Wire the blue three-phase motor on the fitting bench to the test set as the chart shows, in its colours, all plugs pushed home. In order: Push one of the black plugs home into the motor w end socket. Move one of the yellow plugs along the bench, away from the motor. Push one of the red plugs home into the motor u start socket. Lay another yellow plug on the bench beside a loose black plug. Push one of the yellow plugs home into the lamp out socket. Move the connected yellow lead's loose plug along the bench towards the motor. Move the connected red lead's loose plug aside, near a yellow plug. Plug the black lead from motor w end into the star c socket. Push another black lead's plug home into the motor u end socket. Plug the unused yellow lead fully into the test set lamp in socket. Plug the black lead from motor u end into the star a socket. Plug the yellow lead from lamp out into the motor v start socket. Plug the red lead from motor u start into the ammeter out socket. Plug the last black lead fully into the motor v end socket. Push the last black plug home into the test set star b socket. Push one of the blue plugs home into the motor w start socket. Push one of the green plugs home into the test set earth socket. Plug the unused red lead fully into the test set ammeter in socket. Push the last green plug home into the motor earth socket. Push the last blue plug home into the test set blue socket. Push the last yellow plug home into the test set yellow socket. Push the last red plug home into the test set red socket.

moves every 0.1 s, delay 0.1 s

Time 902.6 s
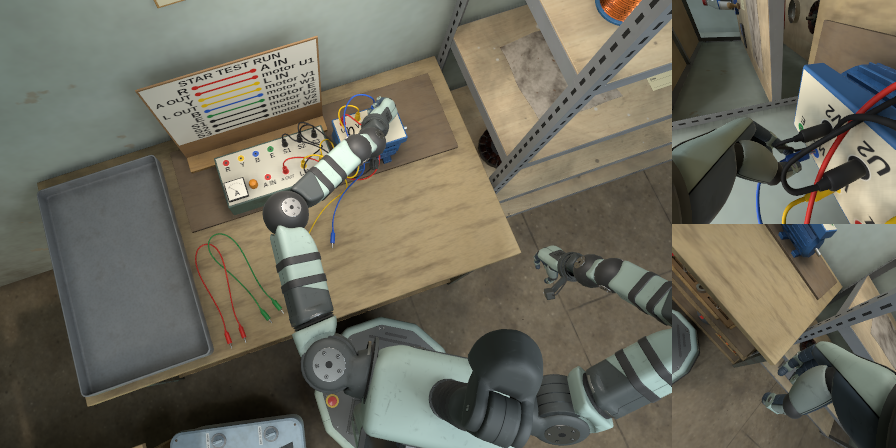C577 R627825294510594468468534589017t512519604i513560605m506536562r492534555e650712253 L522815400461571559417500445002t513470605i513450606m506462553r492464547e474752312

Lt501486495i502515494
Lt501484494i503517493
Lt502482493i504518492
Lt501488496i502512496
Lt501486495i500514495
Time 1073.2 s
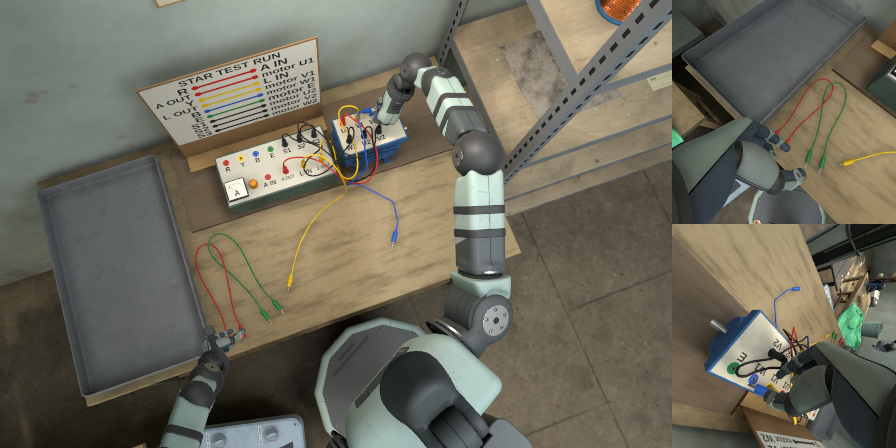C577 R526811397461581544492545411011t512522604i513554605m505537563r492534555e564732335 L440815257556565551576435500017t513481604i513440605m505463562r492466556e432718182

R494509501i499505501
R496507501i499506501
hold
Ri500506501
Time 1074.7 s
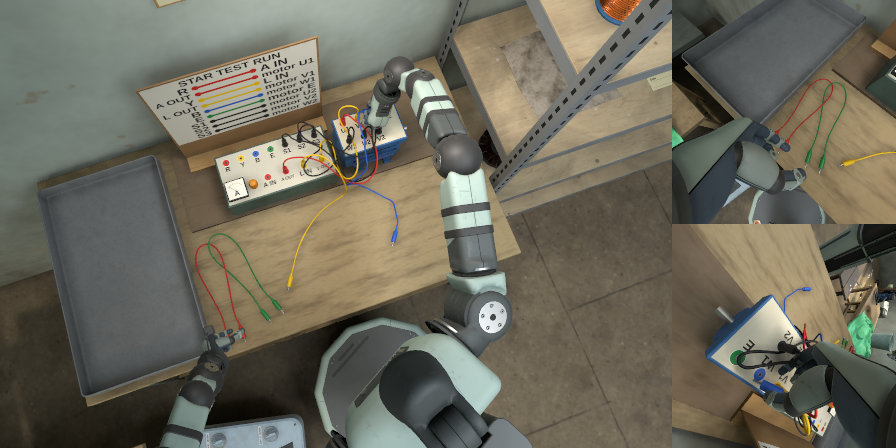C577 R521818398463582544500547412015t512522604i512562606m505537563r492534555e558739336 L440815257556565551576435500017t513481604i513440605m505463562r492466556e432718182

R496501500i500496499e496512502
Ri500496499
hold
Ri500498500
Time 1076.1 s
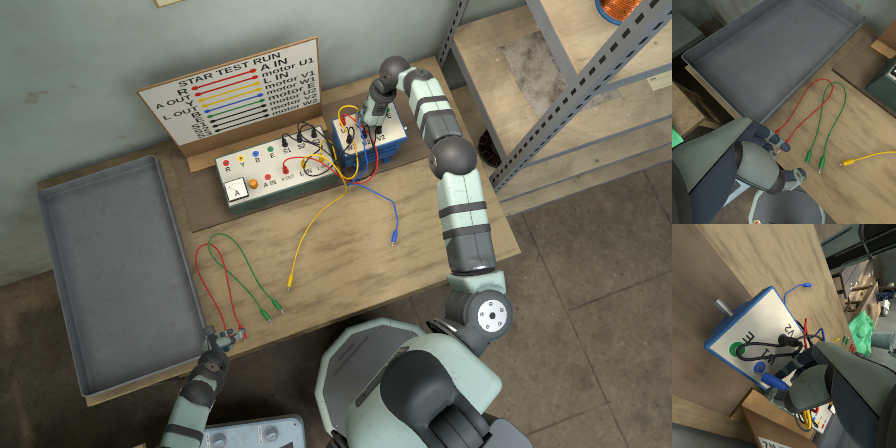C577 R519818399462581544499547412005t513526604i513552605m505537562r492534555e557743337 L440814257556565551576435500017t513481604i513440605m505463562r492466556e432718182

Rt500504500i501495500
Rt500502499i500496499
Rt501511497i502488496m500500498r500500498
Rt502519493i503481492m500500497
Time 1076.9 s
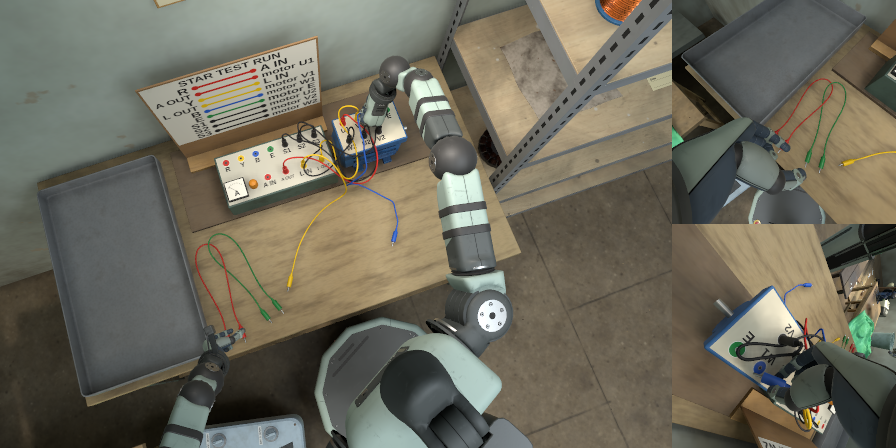C577 R519818399462581544499547412000t512534603i514542604m505537559r492534552e557743337 L440814257556565551576435500017t513481604i513440605m505463562r492466556e432718182

Rt502512496i502489495r500500498
Rm500500497r500500498
Rt503512495r500500498
Rt503512495i501487494m500500498r500501498
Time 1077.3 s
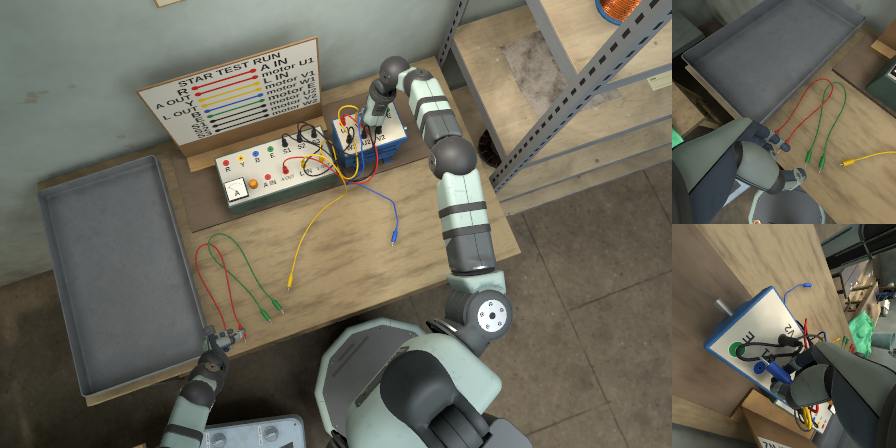C577 R519818399462581544499547412000t512535603i516542604m505537555r492534550e557743337 L440814257556565551576435500017t513481604i513440605m505463562r492466556e432718182

Rt503513495m500501498r500501498
Ri501486493
R501497498t503514494r500501499
R501489497i502485493r500501499
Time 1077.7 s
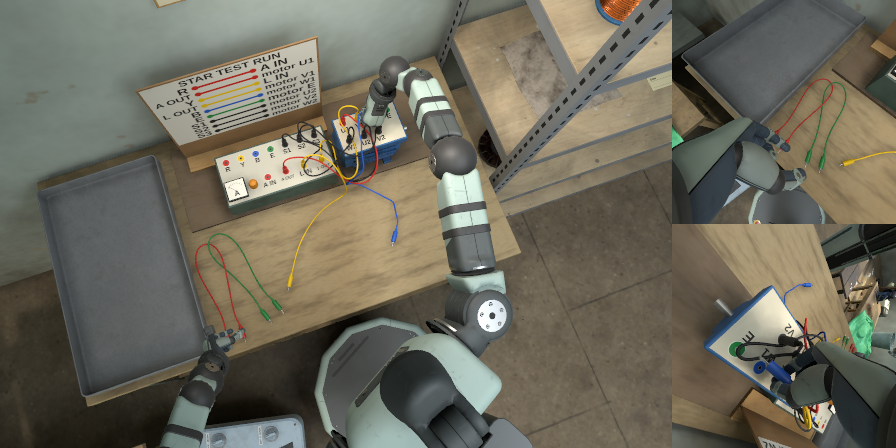C577 R519818399462581544499548412000t512535603i515542604m505538553r492535548e557742337 L440814257556565551576435500017t513481604i513440605m505463562r492466556e432718182

R500478496499501500500i502485492
R500465493497506499500
R501458487494511498500t504515493
R501460476492513498500t504515494
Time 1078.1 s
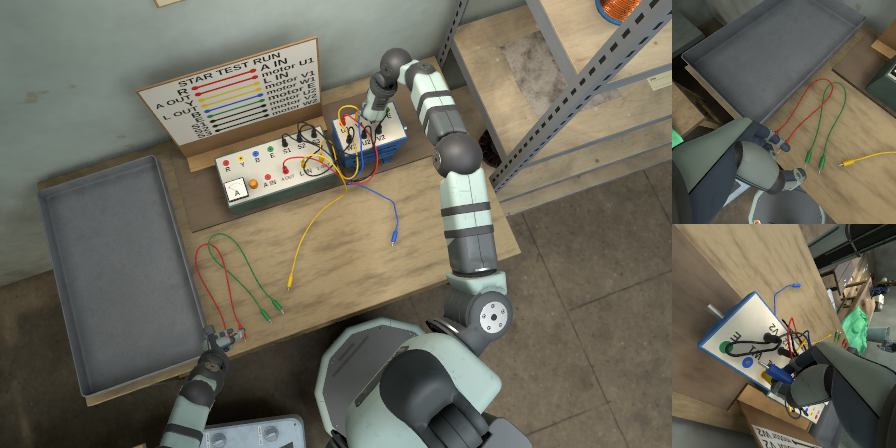C577 R519807397466583544494545411000t511536603i515541604m505538553r492536547e557736335 L440814257556565551576435500017t513481604i513440605m505463562r492466556e432718182

R501468465491513498500t504512495i502488494m500500499
R500479457491513497500t504510496i501490495
R500490454492514497500t504512495i502488494
R500499452492514497500t504514494i503486493
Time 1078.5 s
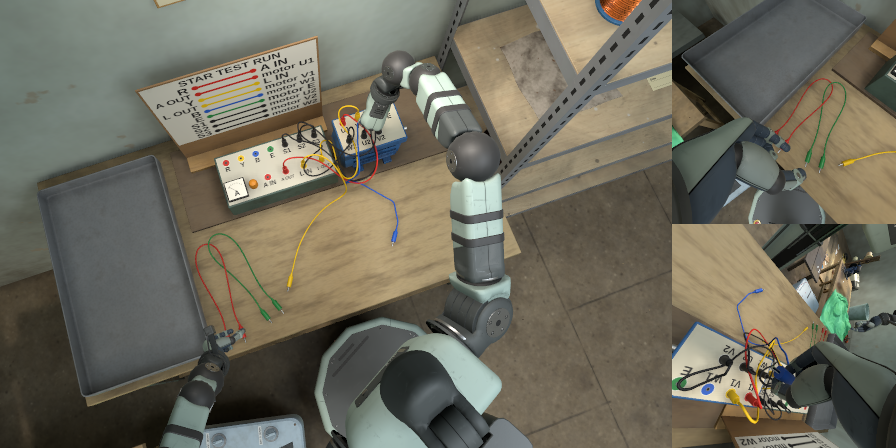C577 R519796382477589539477534409000t510535603i514541604m505538552r492536547e560718328 L440814257556565551576435500017t513481604i513440605m505463562r492466556e432718182

R500506452491513498500t504515494i503485493
R500511453491513498500e507485488
R500514455491513498500
R500517456491513498500
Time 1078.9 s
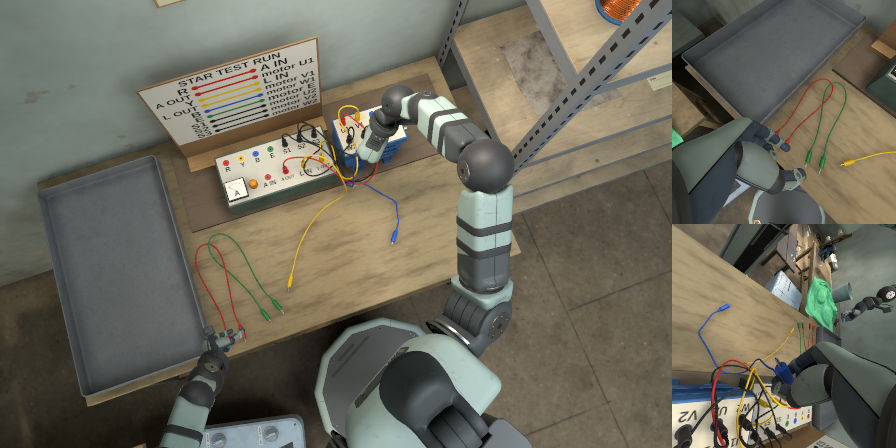C577 R519799361488594531459523412000t510535603i514541604m505538552r492536547e562707320 L440815257556565551576435500017t513481604i513440605m505463562r492466556e432718182

R500520458492513498500t505516493
R500523459491513497500t504513495i502488494
R499525461491513497500t504511496i502489495
R499528463492513498500t504509497i501491496
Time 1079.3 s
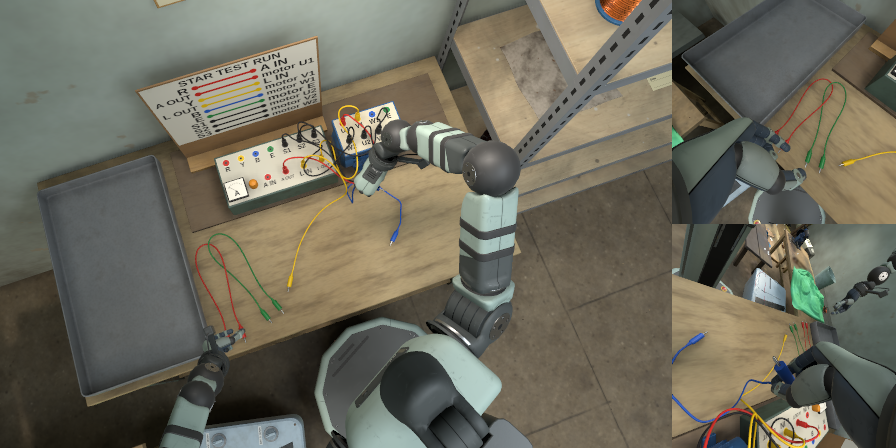C577 R519809343497598520442514419000t510536603i515541604m505538552r492536547e563705319 L440814257556565551576435500017t513481604i513440605m505463562r492466556e432718182

R500530465492514498500t503505499i499495498
R499531467492514498500t503506498i500494497
R499533469492513498500t503506498i501494498
R499536471492513499500t503508497i501493497
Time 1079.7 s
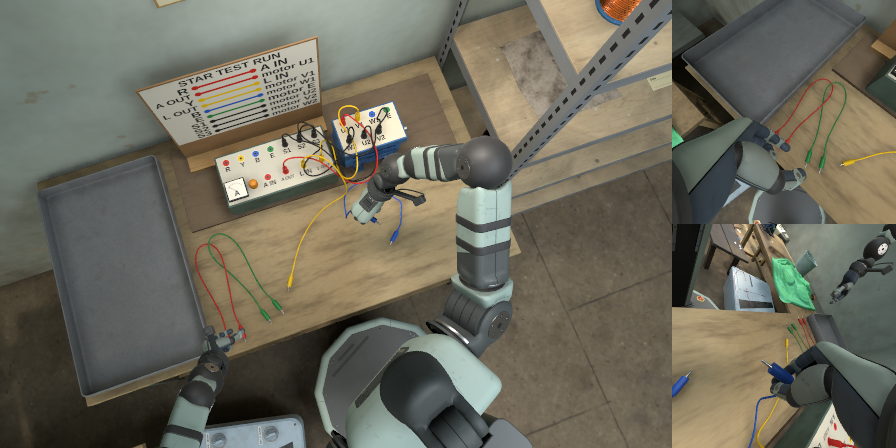C577 R518823328503600508427508432000t510534603i514542604m505538552r492536547e562710323 L440814257556565551576435500017t513481604i513440605m505463562r492466556e432718182

R499539474491513499500t504509496i502491496
R499540478492513498500t504511496i502489495
R499540481492513498500t504513495i502487494
R499539485492513498500t504515494i502486493
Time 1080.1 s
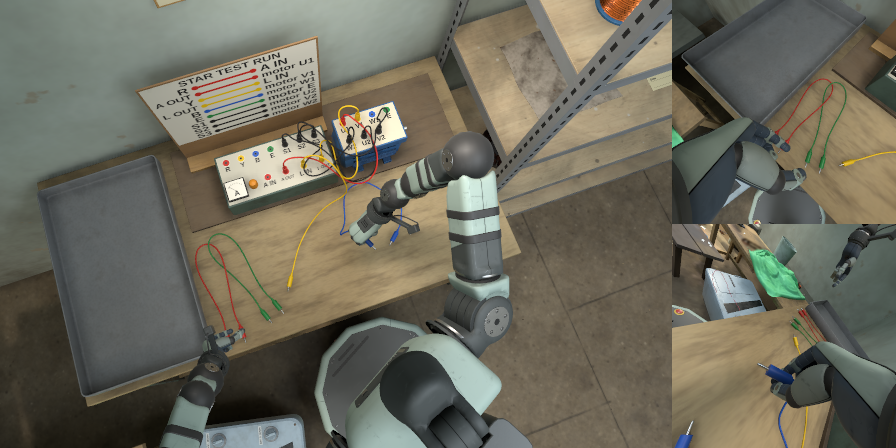C577 R518840317507600494415502448000t510535603i515541604m505538552r492536547e559724331 L440814257556565551576435500017t513481604i513440605m505463562r492466556e432718182

R500536491494511499500t505517493i503484492
R500529494496507499500t505516493
R500520497498503500500
R500510499
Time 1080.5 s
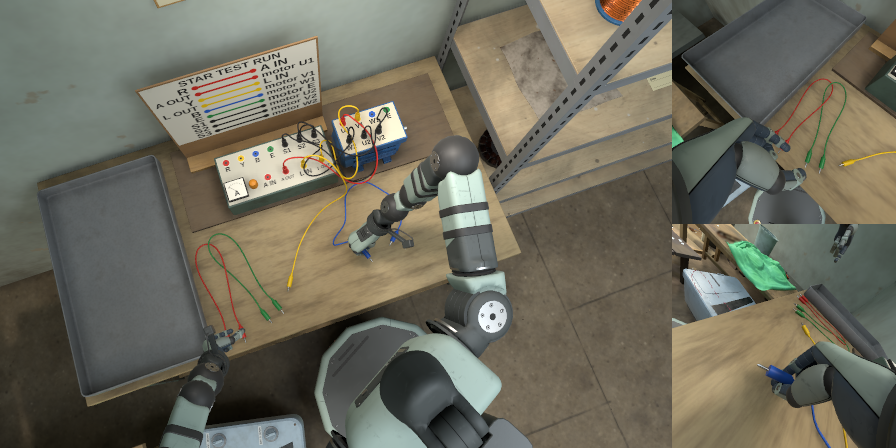C577 R517855313507598484409500460000t508536603i515540604m505538552r492536547e557741336 L440814257556565551576435500017t513481604i513440605m505463562r492466556e432718182

hold
hold
hold
R501499499
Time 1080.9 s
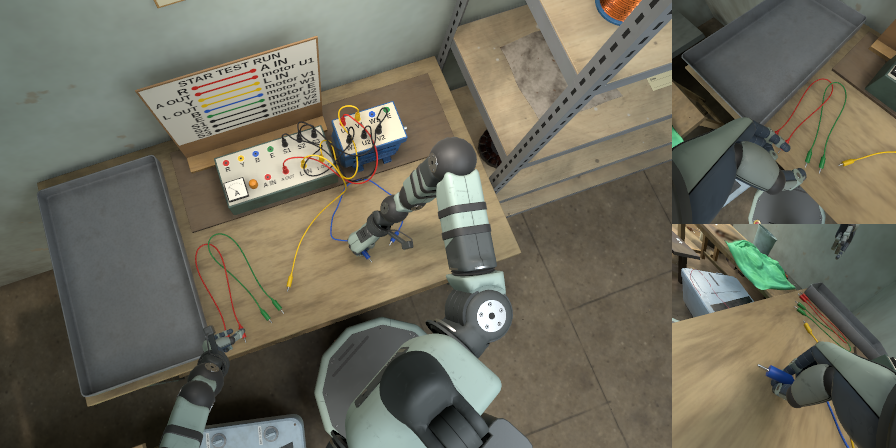C577 R517857313507599484408500460000t508536603i515539604m505538552r492536547e557744337 L440814257556565551576435500017t513481604i513440605m505463562r492466556e432718182

hold
hold
R501504499
R500508499
R500507499
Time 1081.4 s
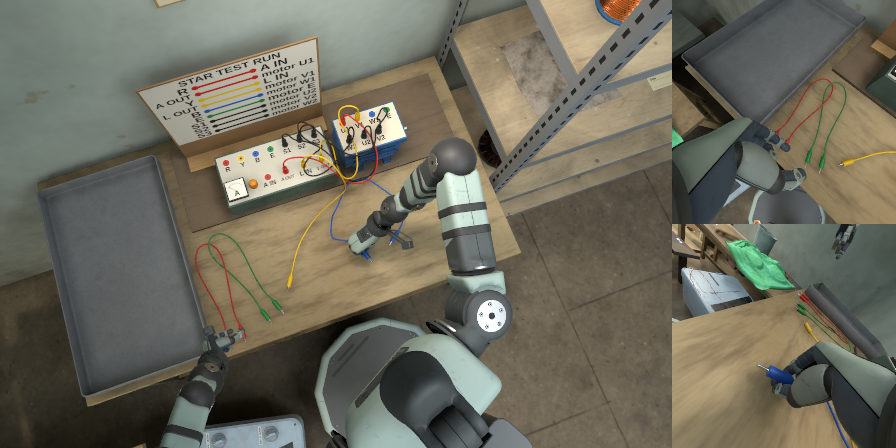C577 R517857313507599484408500460000t508536603i515539604m505538552r492536547e557744337 L440814257556565551576435500017t513481604i513440605m505463562r492466556e432718182

R500504500t506515494i503486493
R501502500t505508497i501494497m500500502r500499502
Rt505494501i499508501m500499503r500498505
R501500499t504485502i498518502m500499508r500499505
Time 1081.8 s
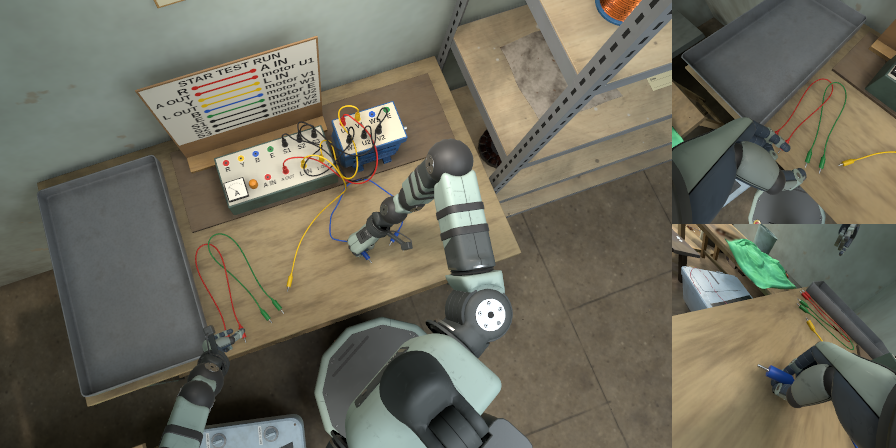C577 R517860313507599484408500460000t508536603i515540604m505538552r492536547e556747337 L440815257556565551576435500017t513481604i513440605m505463562r492466556e432718182

Rt503485501i498517501m500499506r500499505
Rt502487501i499513500m500500503r500499504
Rt501491501i499508500m500500502
Rt501494500m500500502r500500502
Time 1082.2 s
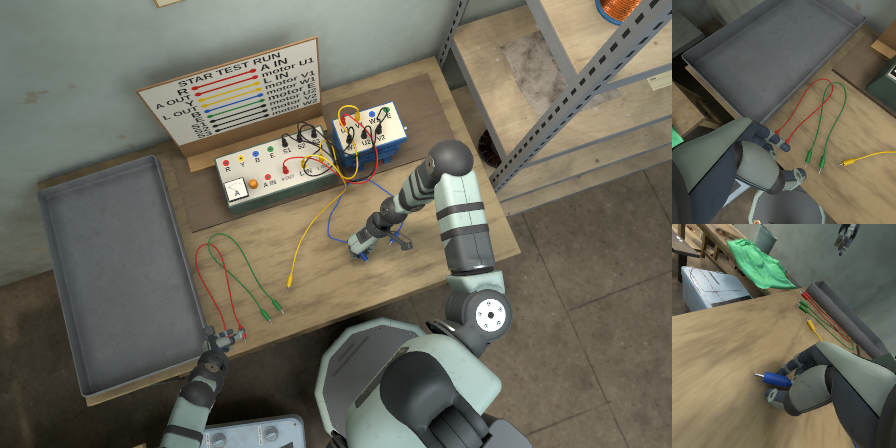C577 R517860313507599484408500460012t512522604i513557605m505537559r492534554e556747337 L440814257556565551576435500017t513481604i513440605m505463562r492466556e432718182

R501499500t500494500i500501500
R501495500498501499500t500494500m500500502
R500491501495501498500t500498500
R499491502491500496500t500502500
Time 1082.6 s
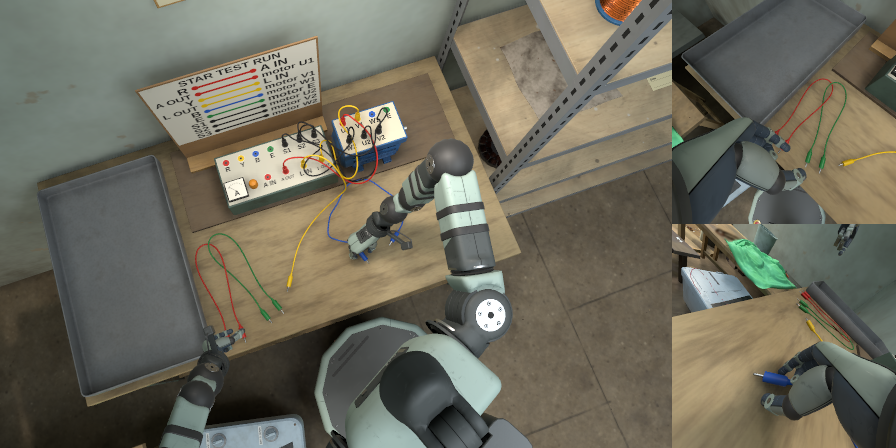C577 R517859313507598483408500460019t513516604i513560605m505536561r492534555e556746337 L440815257556565551576435500017t513481604i513440605m505463562r492466556e432718182

R498493503487500494500
R498494503485500493500
R498494504485500494500
R497495505485500494500
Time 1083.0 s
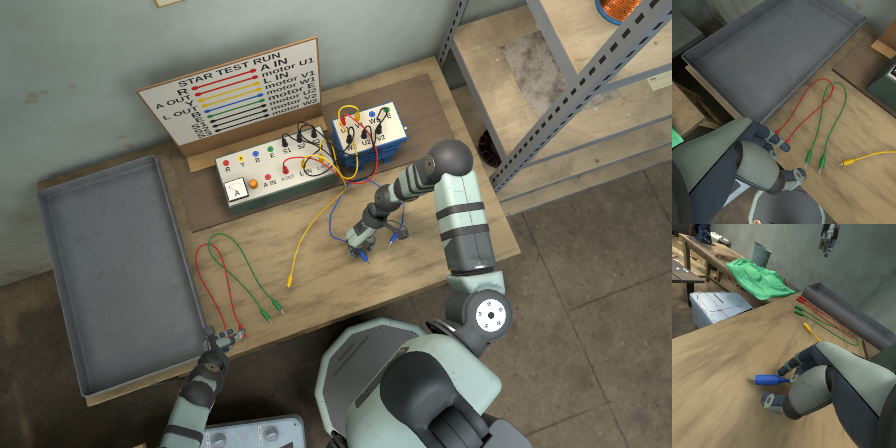C577 R517856314515593466408500461018t513518604i513560605m505536562r492534556e555746337 L440815257556565551576435500017t513481604i513440605m505463562r492466556e432718182

R497496505485500494500
R497498505485500494500
R497499505486500494500
R498501503489500495500
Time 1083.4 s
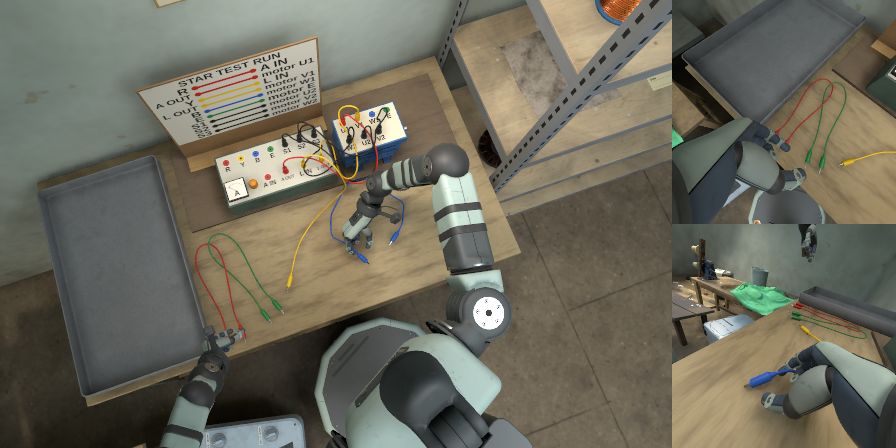C577 R515854316523581446408500460018t513518604i513560605m505536562r492534556e555754338 L440814257556565551576435500017t513481604i513440605m505463562r492466556e432718182

R499503502491500496500
R500502501494500497500
R501500499
hold
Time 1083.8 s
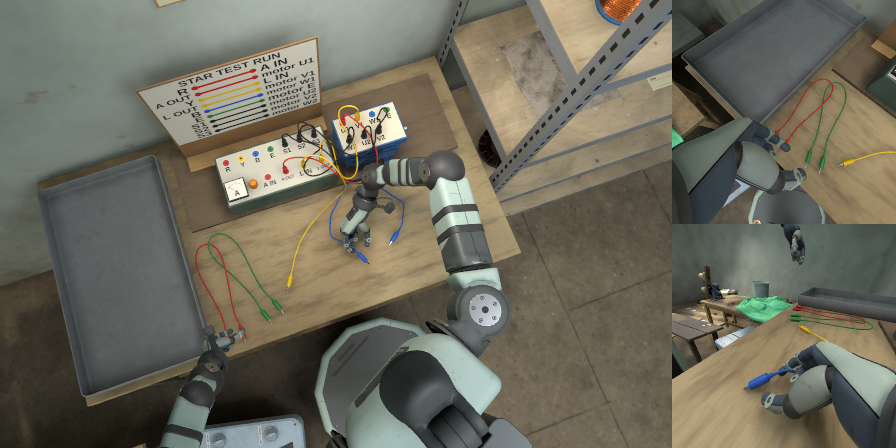C577 R515854317528571435408500460018t513518604i513560605m505536562r492534556e555762337 L440815257556565551576435500017t513481604i513440605m505463562r492466556e432718182

hold
hold
R497502498t500497500i500504500
R494505496i500503500
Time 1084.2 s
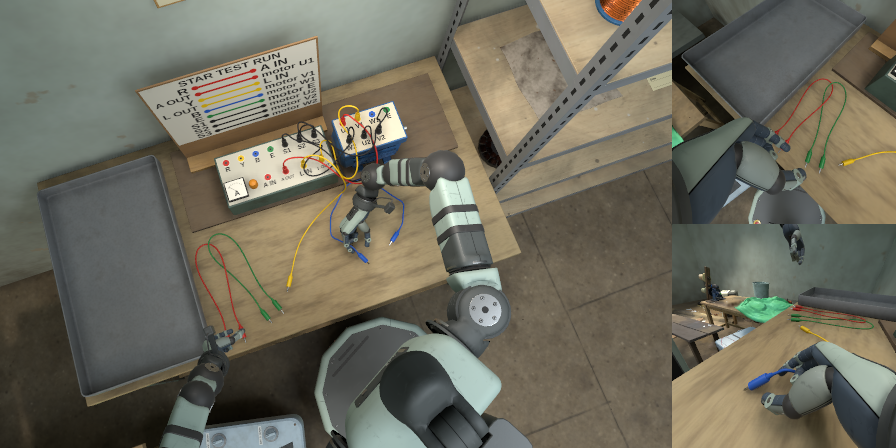C577 R515854317528570435408500461018t513518604i513560605m505536562r492534556e555762337 L440814257556565551576435500017t513481604i513440605m505463562r492466556e432718182

R493505495t500494500i500506500
R492503496
R494502498
R497500500
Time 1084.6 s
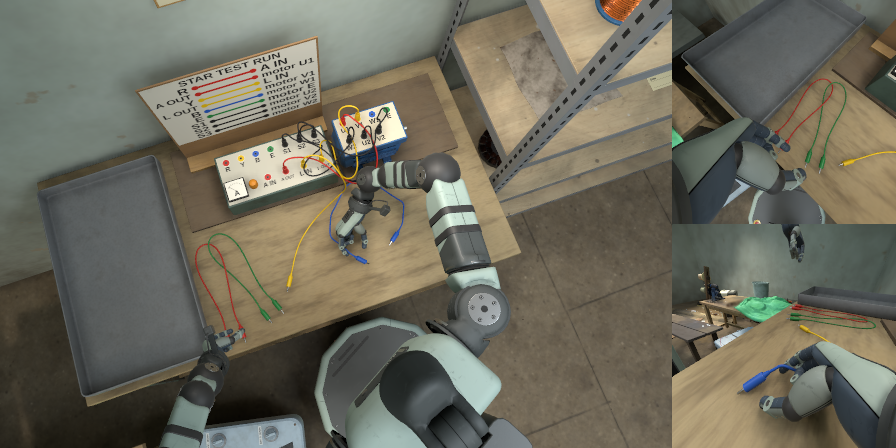C577 R512856315528570435408500460025t513513604i513566605m505536562r492534556e553764337 L440815257556565551576435500017t513481604i513440605m505463562r492466556e432718182

R499499501
hold
R500499499
hold
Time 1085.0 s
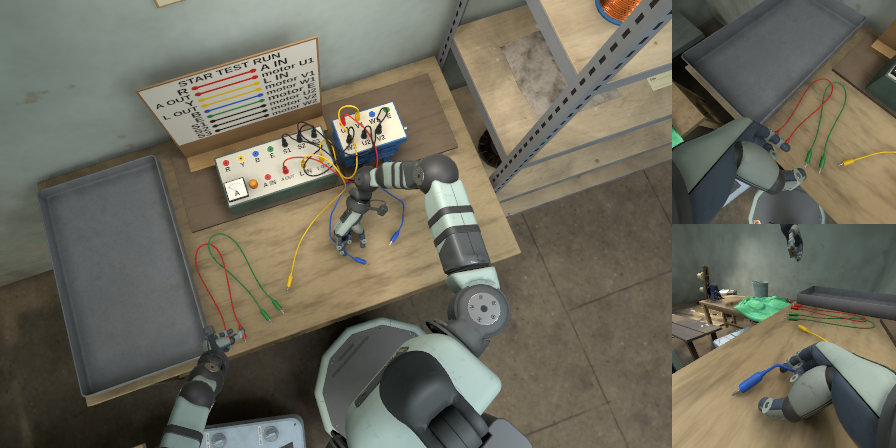C577 R511857316528570435408500461027t513512604i513567605m505536562r492534556e553765337 L440815257556565551576435500017t513481604i513440605m505463562r492466556e432718182

hold
hold
R502499499506500503500t500498500i500502500
R503499498511500505500
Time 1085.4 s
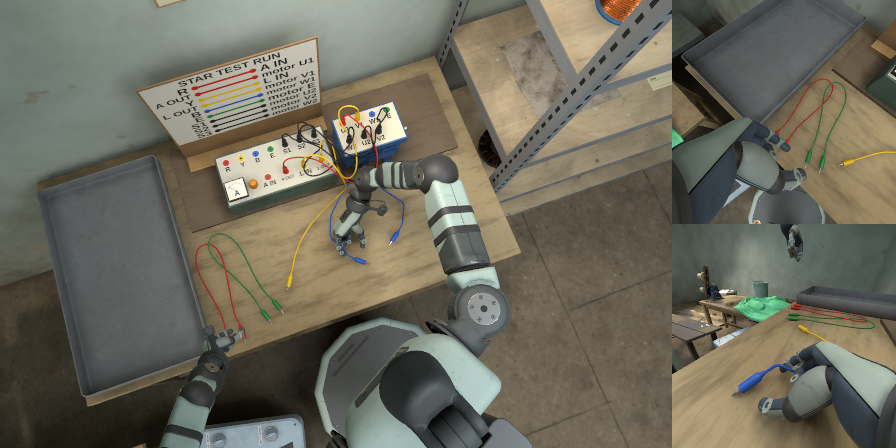C577 R511857316528570435408500461027t513512604i513567605m505536562r492534556e553765337 L440815257556565551576435500017t513481604i513440605m505463562r492466556e432718182

R504499498513500506500t500495500i500505500
R504499498513500506500t500499500i500501500
R504499499513500505500t500496500i500503500e502483502
R504499499513500505500t500499500i500501500
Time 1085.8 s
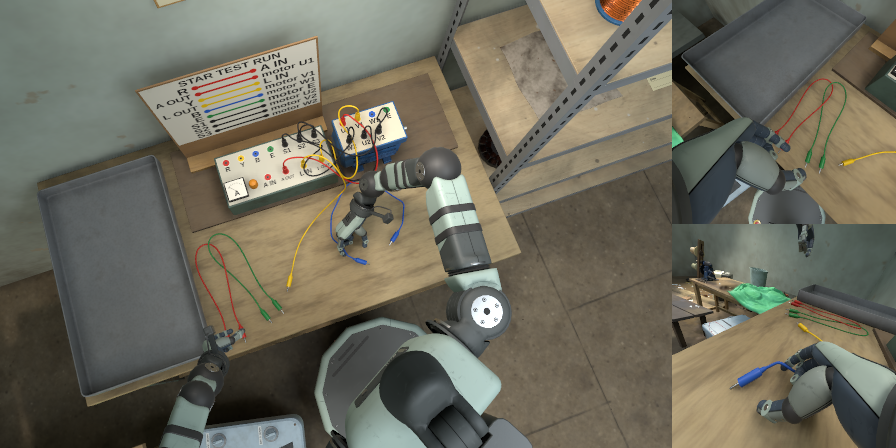C577 R512857316522583449408500461032t513509604i513570605m505536562r492534556e552756337 L440815257556565551576435500017t513481604i513440605m505463562r492466556e432718182

R504499498513500506500t500496500i500504500
R504500498513499506500t500499500i500501500
R504500498513499506500t500496500i500503500
R504500498513500505500t500499500i500501500
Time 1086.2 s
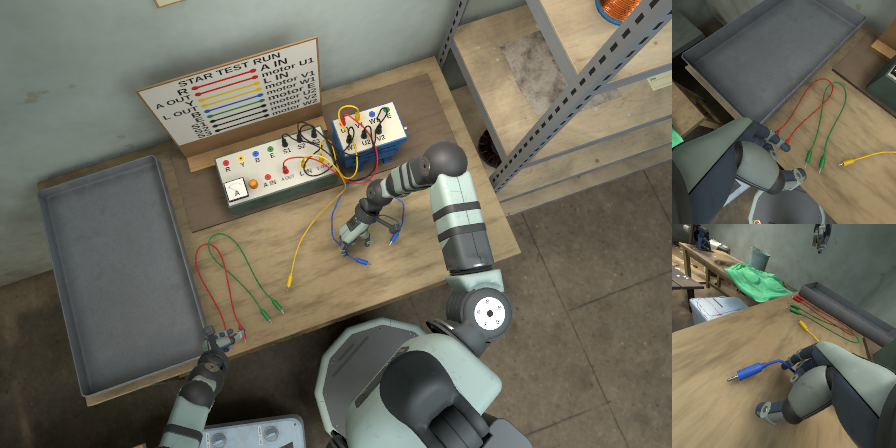C577 R513857316514593466408500460036t513506604i513573605m505536562r492534556e554749337 L440815257556565551576435500017t513481604i513440605m505463562r492466556e432718182

R503500498513501505500t500496500i500504500
R503500498512500505500t500494500i500506500
R503499499507500504500t500491500i500508500
Ri500506500
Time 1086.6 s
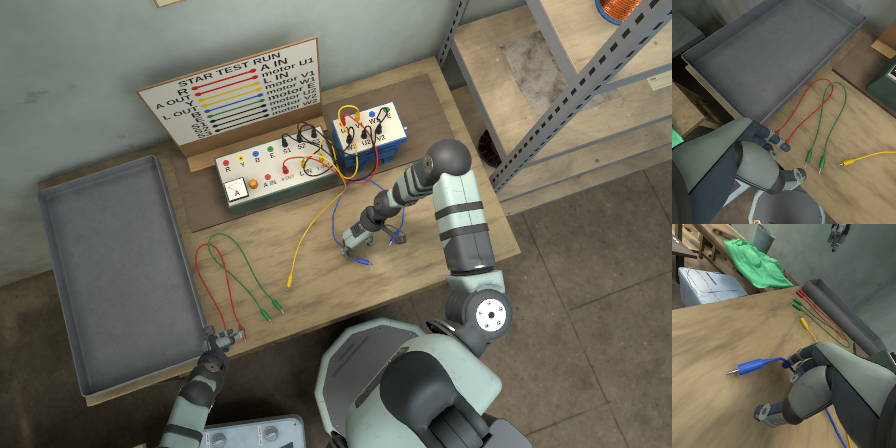C577 R514858316507599485408500460042t513502604i513577605m505536562r492534556e555745337 L440815257556565551576435500017t513481604i513440605m505463562r492466556e432718182

R500499499501500500500
hold
hold
hold
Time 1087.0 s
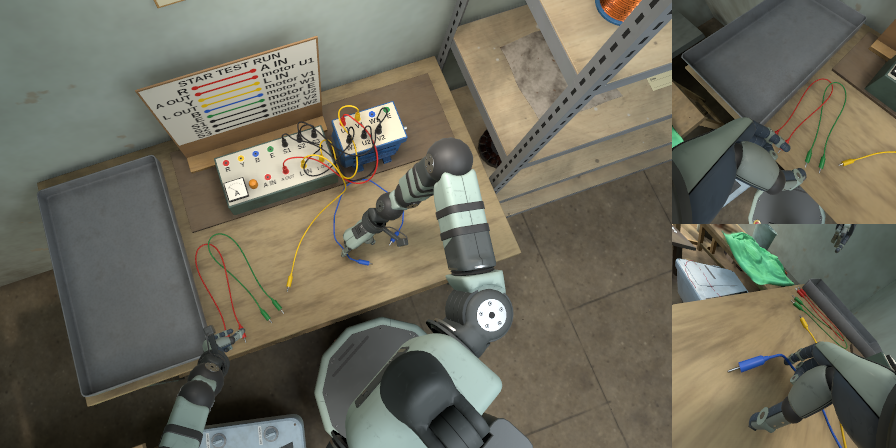C577 R514858316506599488408500460052t513495604i512583605m505536562r492534556e555744337 L440814257556565551576435500017t513481604i513440605m505463562r492466556e432718182

hold
R498500498
R494500497
R493498496
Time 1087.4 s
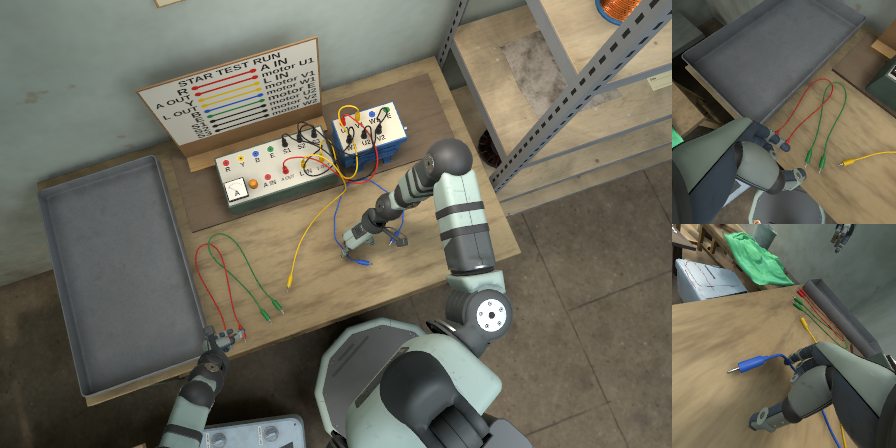C577 R514858316506599488408500460052t513495604i513583605m505536562r492534556e555745337 L440814257556565551576435500017t513481604i513440605m505463562r492466556e432718182

R494496496
R496492496
R497488497t500503500i500498500
R499486499t500506501i500495501
